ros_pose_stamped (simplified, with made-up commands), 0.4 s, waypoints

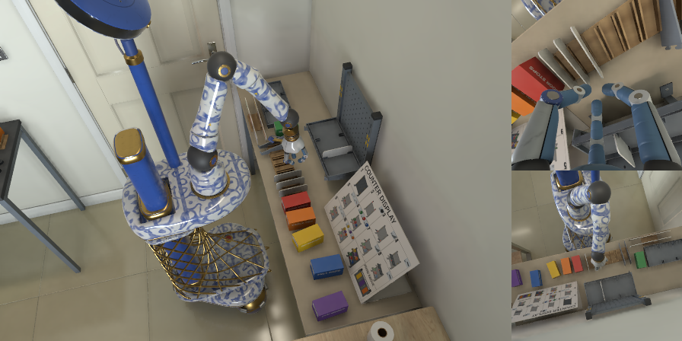R 429 14 940, 10 0 -99, 90 44 9, 20, tips 0 -18 146, 16 9 147, -16 9 146. Base. Camera 57 -964 2217, 12 60 -79, 95 -29 -8
pose: {position: {x: 0.4290, y: 0.0138, z: 0.9396}, orientation: {x: 0.531, y: 0.846, z: 0.027, w: 0.042}}
gripper: {position: 0.0200}
thumb: {thumb_x: 0.0000, thumb_y: -0.0178, thumb_z: 0.1464}
index: {index_x: 0.0159, index_y: 0.0086, index_z: 0.1467}
middle: {middle_x: -0.0157, middle_y: 0.0091, middle_z: 0.1463}
base: {forward: 0.0000, left: 0.0000, turn_left: 0.000}

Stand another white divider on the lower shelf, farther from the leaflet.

pose: {position: {x: 0.3929, y: 0.0192, z: 0.8798}, orientation: {x: 0.531, y: 0.846, z: 0.024, w: 0.044}}
thumb: {thumb_x: 0.0000, thumb_y: -0.0180, thumb_z: 0.1463}
index: {index_x: 0.0161, index_y: 0.0086, index_z: 0.1467}
middle: {middle_x: -0.0151, middle_y: 0.0088, middle_z: 0.1465}
base: {forward: 0.0002, left: 0.0001, turn_left: 0.000}
